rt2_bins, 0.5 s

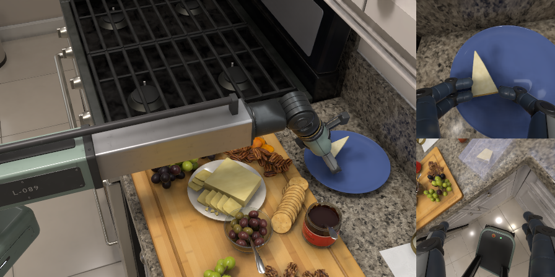R 510 -7 1100, 28 34 -90, 28 -92 -26, 126, tips 0 -75 146, 12 74 147, -12 74 147. L 637 750 935, 30 47 -83, 66 -73 -18, 39, tips 0 28 129, 12 -27 132, -12 -27 131. Camera 717 -99 1788, -30 64 -71, 90 43 1

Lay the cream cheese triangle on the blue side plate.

0 128 128 128 128 128 128 0 128 128 128 128 128 128 128 128 128 128 128 128 128 128 128 149 128 136 131 128 121 130 128 120 131
